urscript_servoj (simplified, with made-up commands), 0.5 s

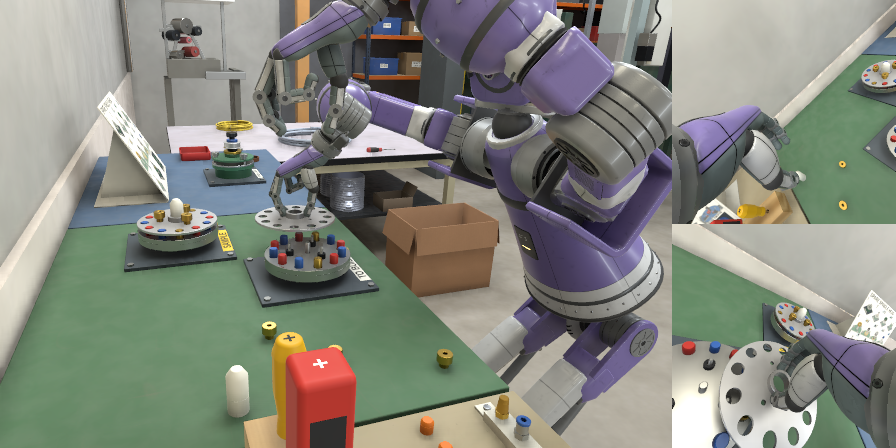R joints 142 50 -98 129 -112 96 -78, 484 -172 105, 0 0 -100, 90 -44 0, 33, tips 15 22 124, 24 70 125, 6 70 126, -11 43 55. L joints 154 45 -78 84 91 -94 30, 556 203 342, 0 0 -100, -98 19 0, 44, tips 15 -17 124, 24 -77 126, 6 -76 125, -10 -40 66. Torso joints 330. Base. Camera 702 799 436, -28 -90 -34, -96 29 2
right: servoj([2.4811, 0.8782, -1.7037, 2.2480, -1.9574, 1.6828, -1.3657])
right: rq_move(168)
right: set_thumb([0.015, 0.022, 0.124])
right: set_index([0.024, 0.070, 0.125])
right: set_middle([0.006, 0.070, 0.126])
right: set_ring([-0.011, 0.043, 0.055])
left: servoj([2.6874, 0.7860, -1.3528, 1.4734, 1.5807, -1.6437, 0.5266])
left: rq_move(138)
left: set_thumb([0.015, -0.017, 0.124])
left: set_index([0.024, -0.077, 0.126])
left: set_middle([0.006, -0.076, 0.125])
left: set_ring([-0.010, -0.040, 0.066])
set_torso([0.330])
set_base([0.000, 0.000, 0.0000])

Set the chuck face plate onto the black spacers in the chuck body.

right: servoj([2.5494, 0.4717, -1.7812, 2.0735, -1.7831, 1.7756, -0.9473])
right: rq_move(207)
right: set_thumb([0.016, 0.037, 0.121])
right: set_index([0.023, 0.062, 0.124])
right: set_middle([0.006, 0.063, 0.123])
left: servoj([2.6864, 0.7858, -1.3530, 1.4752, 1.5805, -1.6426, 0.5287])
left: rq_move(137)
